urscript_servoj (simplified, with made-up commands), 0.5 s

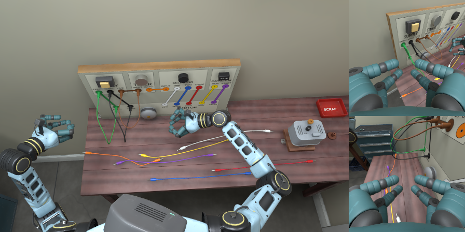R joints 43 49 -45 98 113 -57 31, 511 -78 986, 13 89 -43, 99 -14 0, 25, tips 19 -21 109, 19 21 110, -19 17 131, -19 -17 131. L joints 18 27 29 134 66 -96 79, 474 292 1139, 79 -45 -42, -50 -87 -1, 25, tips 19 20 109, 19 -21 109, -19 -17 131, -19 16 131. Torso joints 687. Base. Camera 30 -68 1996, 46 -3 -89, -6 -100 0
right: servoj([0.7577, 0.8498, -0.7932, 1.7117, 1.9729, -0.9940, 0.5481])
right: rq_move(198)
right: set_thumb([0.019, -0.021, 0.109])
right: set_index([0.019, 0.021, 0.110])
right: set_middle([-0.019, 0.017, 0.131])
right: set_ring([-0.019, -0.017, 0.131])
left: servoj([0.3149, 0.4743, 0.5093, 2.3327, 1.1495, -1.6799, 1.3845])
left: rq_move(197)
left: set_thumb([0.019, 0.020, 0.109])
left: set_index([0.019, -0.021, 0.109])
left: set_middle([-0.019, -0.017, 0.131])
left: set_ring([-0.019, 0.016, 0.131])
set_torso([0.687])
set_base([0.000, 0.000, 0.0000])

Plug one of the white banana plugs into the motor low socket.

right: servoj([0.7715, 0.6364, -0.8430, 1.1163, 2.0793, -1.5486, -0.1346])
right: set_index([0.019, 0.020, 0.110])
right: set_middle([-0.019, 0.016, 0.132])
left: servoj([0.3145, 0.4742, 0.5096, 2.3336, 1.1493, -1.6800, 1.3847])
left: set_middle([-0.019, -0.018, 0.131])
